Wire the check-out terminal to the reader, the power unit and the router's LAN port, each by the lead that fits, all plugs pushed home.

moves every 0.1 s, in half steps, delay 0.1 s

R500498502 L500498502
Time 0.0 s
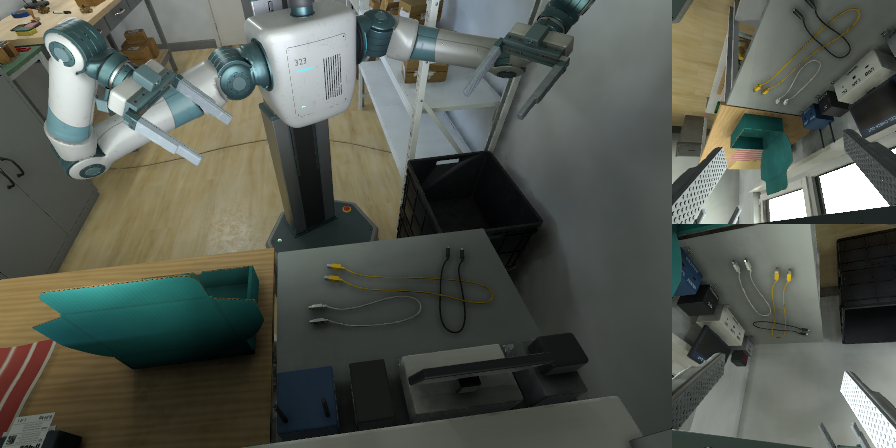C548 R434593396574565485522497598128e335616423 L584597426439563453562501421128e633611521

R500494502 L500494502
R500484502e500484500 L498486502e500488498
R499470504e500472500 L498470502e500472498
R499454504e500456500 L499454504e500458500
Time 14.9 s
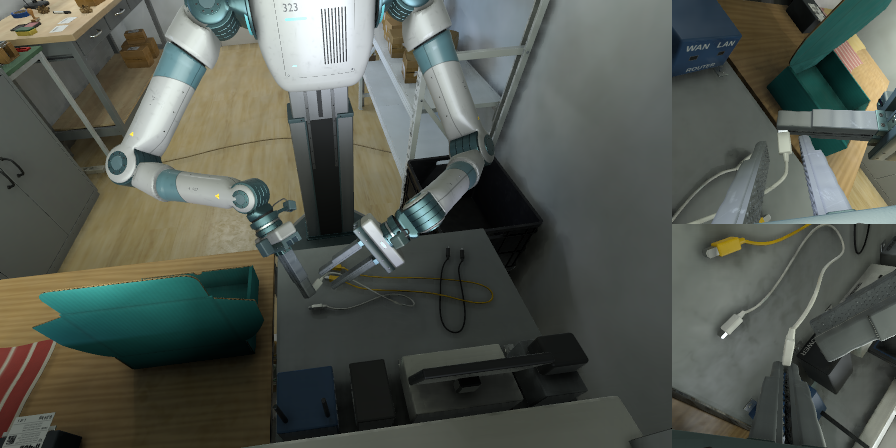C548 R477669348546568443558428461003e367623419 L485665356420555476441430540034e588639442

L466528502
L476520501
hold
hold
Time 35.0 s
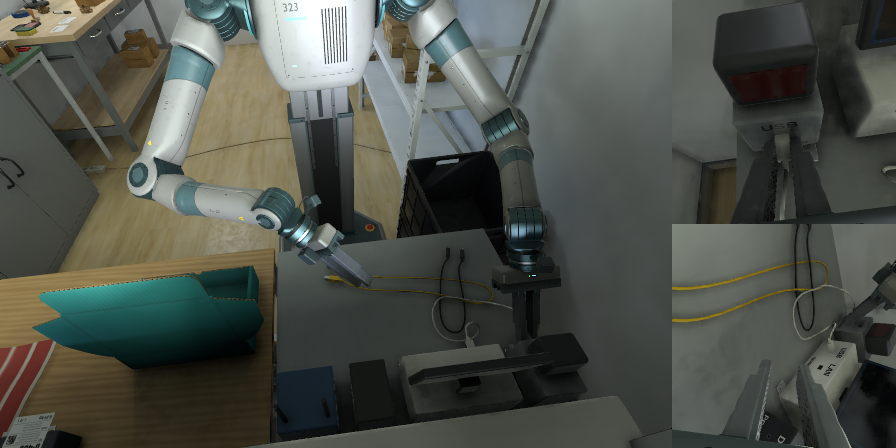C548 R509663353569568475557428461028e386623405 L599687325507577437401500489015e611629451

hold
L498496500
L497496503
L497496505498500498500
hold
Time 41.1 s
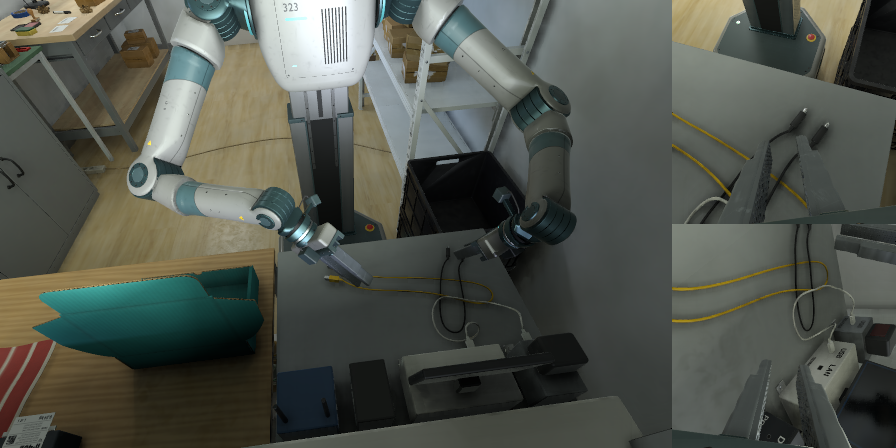C548 R509663353569568475557428461028e386623405 L575676382477588542588501548028e618606434

L493506526498548498500e493482477
L491506525498548498500e495480479
L493508524496548499500
L491508525496548499500
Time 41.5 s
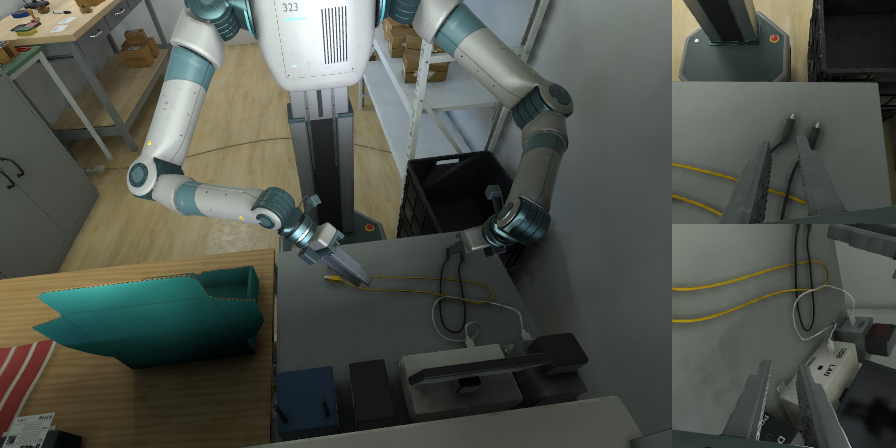C548 R509664353569568475557428461028e386624405 L573677386490589545598500521028e617603431

L493508526496548499500e496482482
L493506524498548498500e496480480
L495504522498546498500e494484483
L492506520498540500500e493494489
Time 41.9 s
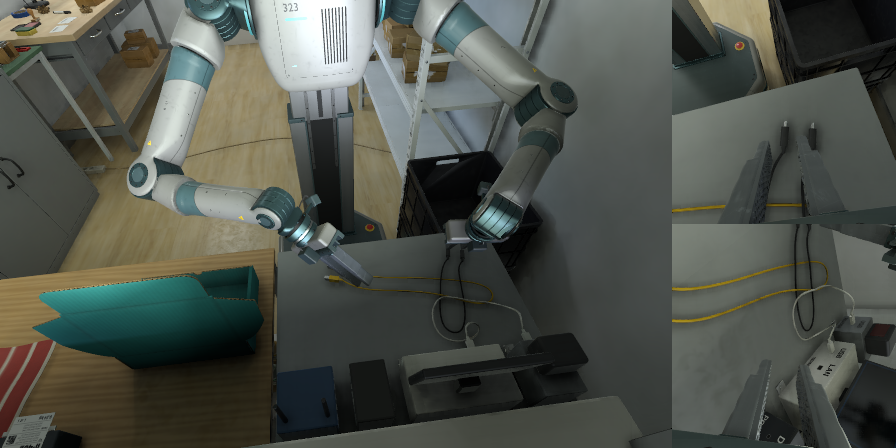C548 R509663353569568475557428461028e386624405 L573679390504590544600500492028e617601429

L493504516498532500500e495490489
L496502511498520500500
L497500507500510500500
hold
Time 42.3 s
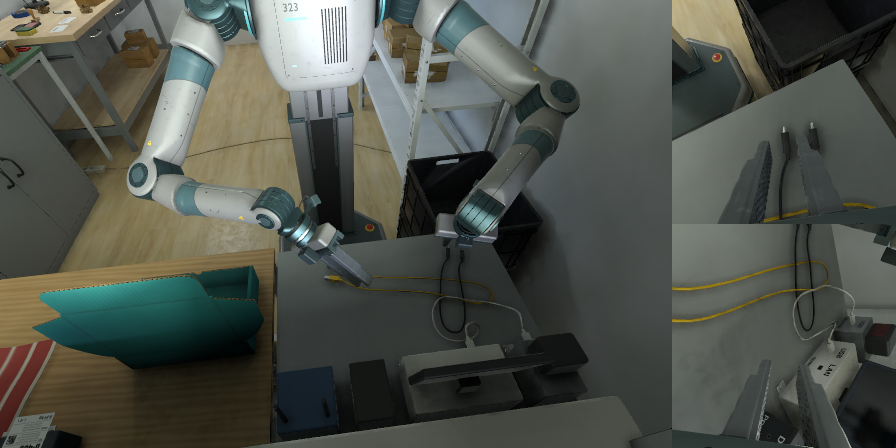C548 R509663353569568475557428461028e386624405 L572680392510590542597500477028e617599428

L498498502
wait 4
L500498502
L501498504
hold
hold
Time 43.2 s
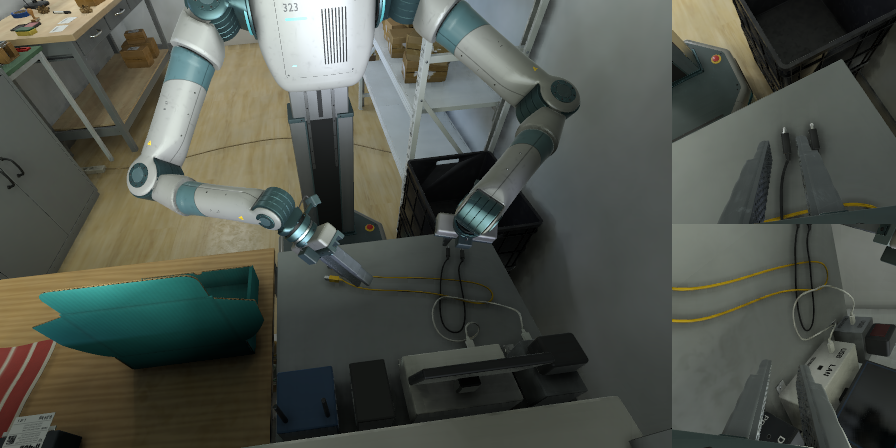C548 R509663353569568475557428461028e386624405 L572680392510590543597500477028e617599428

hold
L500526508
L503552514
L504570518
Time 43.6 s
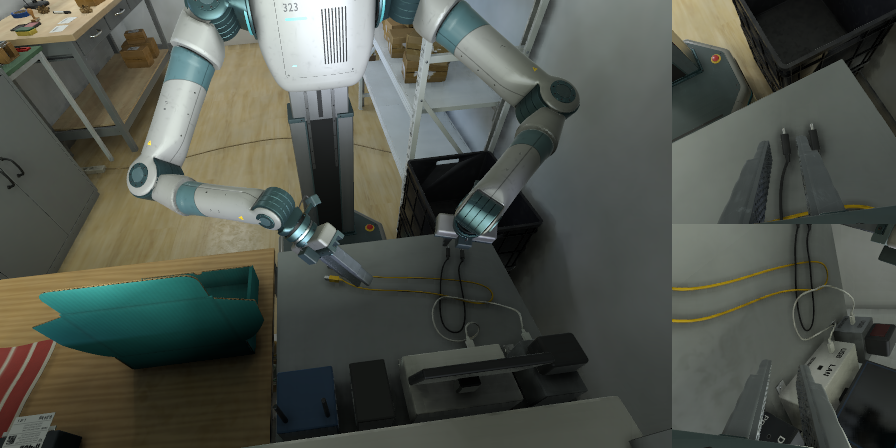C548 R509663353569568475557428461028e386624405 L572682393510590543597500477028e617600429

L503566516
L503550512
L502536510
L499520506
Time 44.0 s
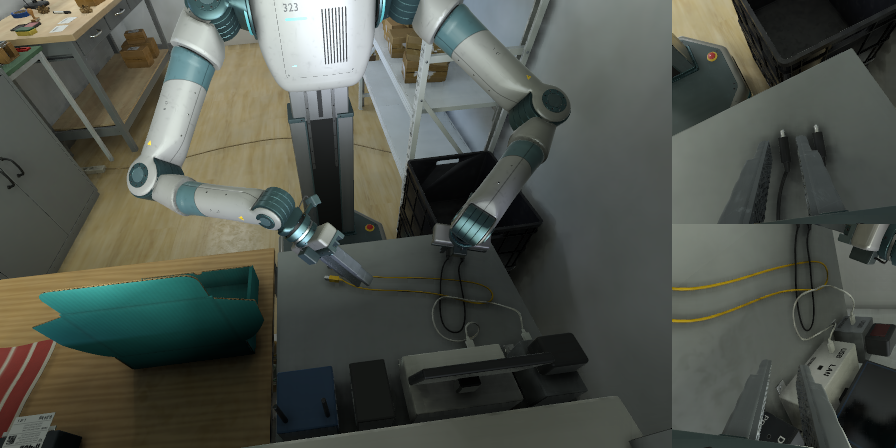C548 R509663353569568475557428461028e386624405 L573693395510590543597500477028e615605430

hold
hold
hold
L500498502500500500472
hold
